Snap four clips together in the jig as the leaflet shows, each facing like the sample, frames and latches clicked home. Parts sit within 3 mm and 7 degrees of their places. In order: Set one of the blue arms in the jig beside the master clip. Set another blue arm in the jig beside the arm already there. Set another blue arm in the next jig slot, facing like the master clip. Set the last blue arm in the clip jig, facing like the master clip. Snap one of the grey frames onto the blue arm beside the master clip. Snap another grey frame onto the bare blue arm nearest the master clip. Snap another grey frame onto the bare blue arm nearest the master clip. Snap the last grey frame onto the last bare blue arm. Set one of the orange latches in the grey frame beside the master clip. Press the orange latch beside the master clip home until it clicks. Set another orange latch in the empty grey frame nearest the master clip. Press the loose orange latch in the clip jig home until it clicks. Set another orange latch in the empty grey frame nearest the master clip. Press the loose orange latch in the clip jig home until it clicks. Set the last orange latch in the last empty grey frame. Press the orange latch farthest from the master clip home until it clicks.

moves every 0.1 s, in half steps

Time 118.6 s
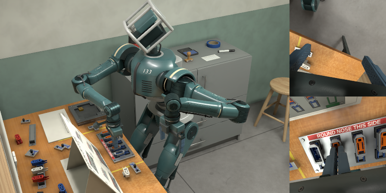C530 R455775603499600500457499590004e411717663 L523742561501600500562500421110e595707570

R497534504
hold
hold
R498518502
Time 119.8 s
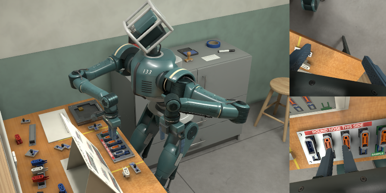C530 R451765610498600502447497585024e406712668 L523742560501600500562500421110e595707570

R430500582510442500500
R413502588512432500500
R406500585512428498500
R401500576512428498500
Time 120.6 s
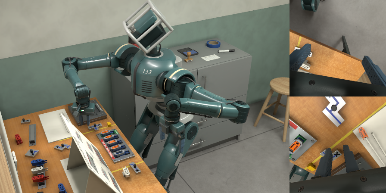C530 R411765642495598517400495498024e391708704 L523742560501600500562500421110e595707570

R410502508511448496500
R432520497507464497500
R456536495504480499500
R479536495
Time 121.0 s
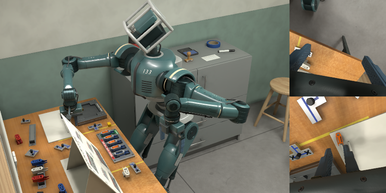C530 R396769643493598521404499471024e391709705 L523742560501600500562500421110e595707570

R492526497500498500500
R500518500
hold
hold
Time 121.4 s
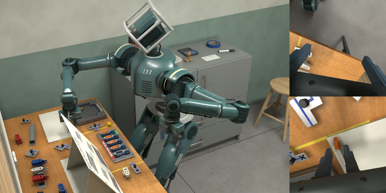C530 R395773642493598521405500470024e391711705 L523742560501600500562500421110e595707570

hold
R500508502
R500518502498500500500
R499526504498500498500
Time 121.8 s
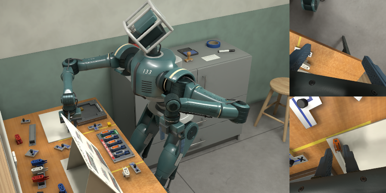C530 R395775643493598520405499470024e391711705 L523742560501600500562500421110e595707570

R499530504498500498500
R499524504
R500516502
R500508500
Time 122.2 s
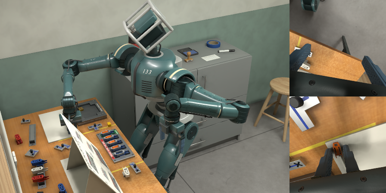C530 R394780643494598520405500470024e392714706 L523742560501600500562500421110e595707570

R500504500
hold
R500500500500500500488
hold
hold
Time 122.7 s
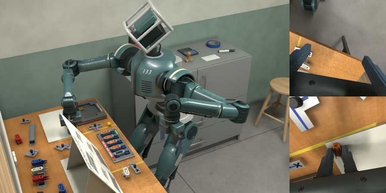C530 R394780643494598520405500470015e392714706 L523742560501600500562500421110e595707570

hold
hold
hold
R500488500
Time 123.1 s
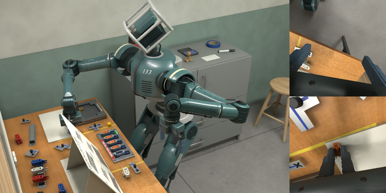C530 R394780643494598520405500470014e392714706 L523742560501600500562500421110e595707570

R502472498
R507448497500504500500
R512434498500508502500e497466504
R526442502498514502500e497466504
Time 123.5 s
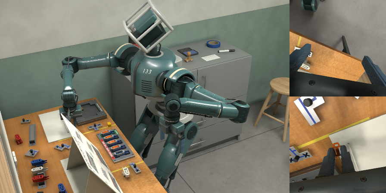C530 R396768643494598519403499474014e391709707 L523742560501600500562500421110e595706570

R544460505495520503500e499484504
R564482502495530503500e500498498 Le498506498
R580494492493540503500
R597502475491550505500
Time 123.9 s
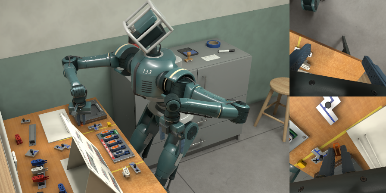C530 R411765642495599516400495499014e391708706 L523742560501600500562500421110e595707570

R606498454489556504500
R609500438489560504500
R604502427491562503500
R600502418491564503500
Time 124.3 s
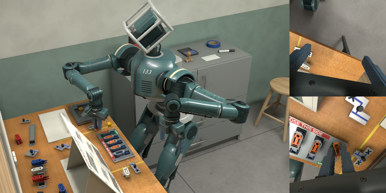C530 R434765627497599511410492542014e395710688 L523742560501600500562500421110e595707570

R594500414490564502500
R589498407490562502500
R582500401490562500500
R572500402490558498500
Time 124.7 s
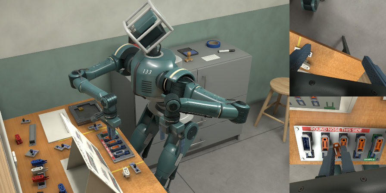C530 R453765607498600504438495579014e407711667 L523742560501600500562500421110e595707570

R557502408492550499500
R538514425494534499500
R520526448496516499500
R506530473498506500500
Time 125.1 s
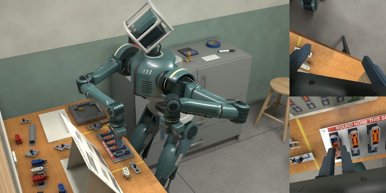C530 R460769593499600502456498590014e419713655 L523742560501600500562500421110e595707570

R502526490
R500518498
hold
R498502500
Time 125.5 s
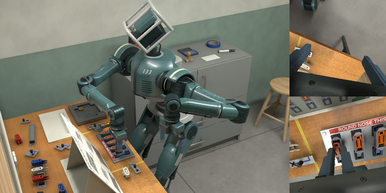C530 R460772592499600501456498590014e420715654 L523742560501600500562500421110e595707570

hold
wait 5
R498504500
R498508502
R498508502
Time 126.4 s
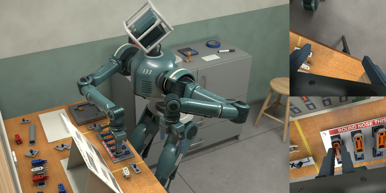C530 R460773592499600501456498590014e420715654 L523742560501600500562500421110e595707570

R500506500
R500508498
R500508500
R500508500
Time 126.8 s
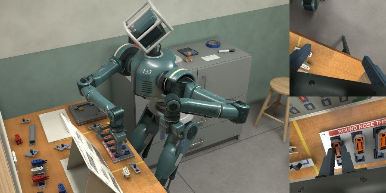C530 R460774592499600501456498590014e420716654 L523742560501600500562500421110e595707570

R500508500
hold
hold
R500500500
R498496502
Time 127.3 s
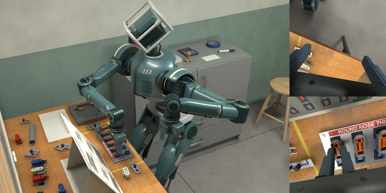C530 R460775592499600501456498590014e420716654 L523742560501600500562500421110e595707570

hold
R500496500
hold
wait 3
R502502498
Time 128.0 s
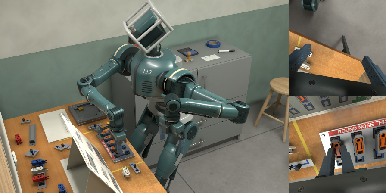C530 R459774592499600501456498590014e420716655 L523742560501600500562500421110e595707570

hold
R502502500
R500504500
R500508500
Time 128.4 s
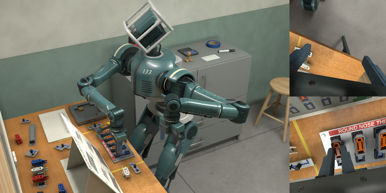C530 R460775592499600501456498590014e420716654 L523742560501600500562500421110e595707570

hold
hold
hold
R500500500500500500506
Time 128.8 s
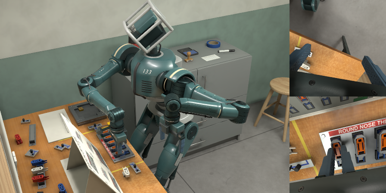C530 R460775592499600501456498590014e420717654 L523742560501600500562500421110e595707570

R498498500
R498496500
R500492500
hold
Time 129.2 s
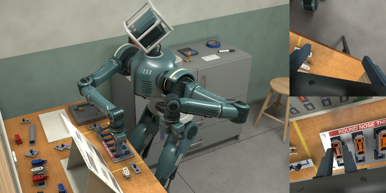C530 R460774592499600501456498590020e420716654 L523742560501600500562500421110e595707570

R500496500498502500500
R500498500498502500487
hold
hold
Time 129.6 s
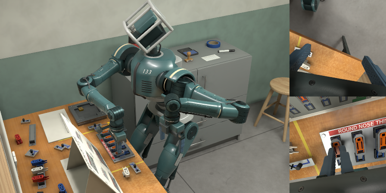C530 R460774592499600500457499590011e420716655 L523742560501600500562500421110e595707570

hold
R500502500
R500506500
R500510500
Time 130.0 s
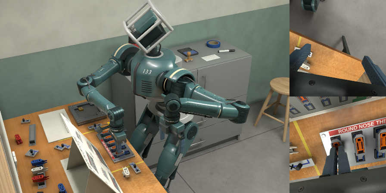C530 R460774592499600500457499590005e420716655 L523742560501600500562500421110e595707570

R500512500
R500512502
R500518502
R499522504
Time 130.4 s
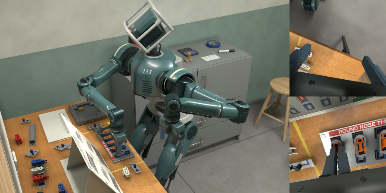C530 R460775592499600500457500590005e420717655 L523742561501600500562500421110e595707570

R497528504
R497532504
R497534504
hold
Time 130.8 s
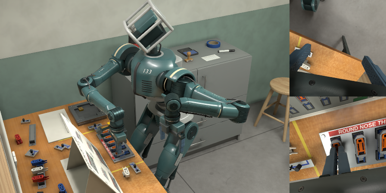C530 R460775592499600499457500590005e420717655 L523742561501600500562500421110e595707570

hold
R497516504
R500502502
R500490502
R498472502502500500540
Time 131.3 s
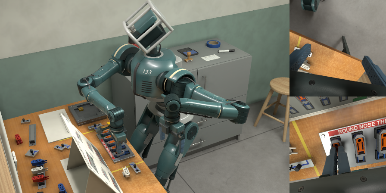C530 R460775592499600500457499590005e420717655 L523742560501600500562500421110e595707570

R495444505500500500540
R493424509500500500540
R482418522500500500540
R472420534500500500540
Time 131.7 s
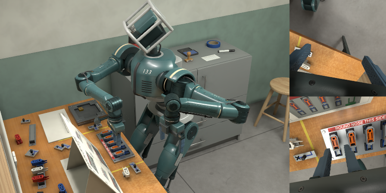C530 R458760595499600500457499590032e416709657 L523742560501600500562500421110e595707570

R462432547500500500540
R458444550502500500540
R468462539502500500540
R480478525502500500540
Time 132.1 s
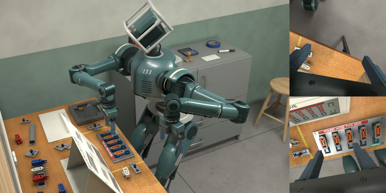C530 R450748604499600500457499590068e408703665 L523742561501600500562500421110e595707570

R490490511500500500540
R495496505500500500533
hold
hold
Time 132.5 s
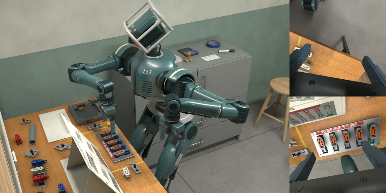C530 R449746606499600500457499590104e407703667 L523742560501600500562500421110e595707570

hold
hold
hold
hold
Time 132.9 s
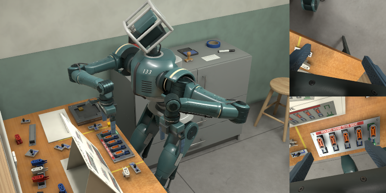C530 R449746606499600501457499590110e407703666 L523742560501600500562500421110e595707570

hold
hold
hold
hold
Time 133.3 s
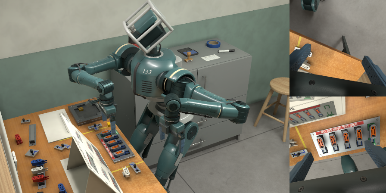C530 R449746606499600501457499590110e407703666 L523742560501600500562500421110e595707570

done
